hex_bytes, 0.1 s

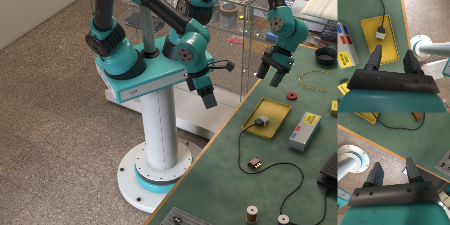R 69 1003 1206, 29 94 -19, 9 -22 -97, 56. L 285 1044 1351, -46 82 -35, -59 1 81, 54. Camera 1183, -4 66 75, 100 6 0

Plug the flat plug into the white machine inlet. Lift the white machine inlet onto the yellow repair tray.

8008008008008008006818008008008008008006C4
